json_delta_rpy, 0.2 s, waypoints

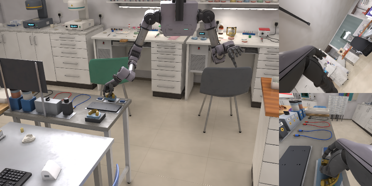R 363 -553 42, 46 -18 -87, -55 -83 -12, 12, tips 15 28 124, 22 66 126, 5 44 68, -12 41 60, -27 39 55. L 559 337 376, 80 19 -57, -60 25 -76, 96, tips 15 12 123, 26 -105 124, 5 -106 125, -16 -106 122, -40 -102 103. Base. Camera 2380 -146 958, -91 -7 -40, -6 100 -3

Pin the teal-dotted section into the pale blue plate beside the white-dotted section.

{"right": {"position": {"x": 0.0, "y": 0.0, "z": 9.5}, "thumb": {"thumb_x": -0.2, "thumb_y": 0.2, "thumb_z": 0.0}, "index": {"index_x": 0.0, "index_y": -0.7, "index_z": -0.1}, "middle": {"middle_x": 0.0, "middle_y": 0.0, "middle_z": 1.0}, "ring": {"ring_x": 0.0, "ring_y": 0.0, "ring_z": 1.0}, "little": {"little_x": 0.2, "little_y": 0.1, "little_z": 0.0}}, "left": {"position": {"x": -0.1, "y": 0.0, "z": 0.0}, "middle": {"middle_x": 0.0, "middle_y": 0.1, "middle_z": 0.0}}, "base": {"forward": 0.1, "left": -0.1, "turn_left": 0.0}}
